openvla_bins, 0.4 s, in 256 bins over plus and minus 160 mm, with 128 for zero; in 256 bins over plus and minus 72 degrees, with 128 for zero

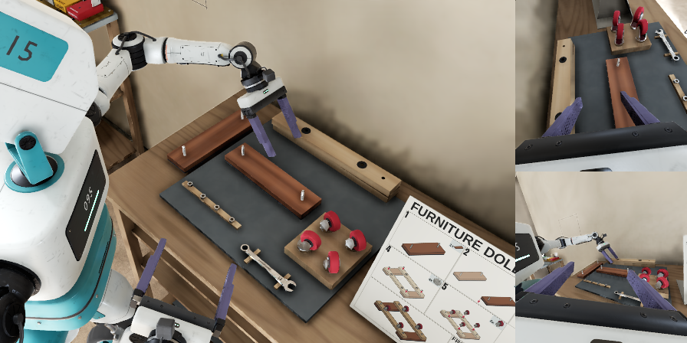R -115 165 974, 19 -66 72, 93 36 8, 128. L 71 -78 1416, 42 86 30, -71 52 -49, 92. Base. Camera 1076, 1 -69 -73

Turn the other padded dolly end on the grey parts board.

128 128 128 128 128 128 255 77 136 122 131 127 131 184 128 128 128
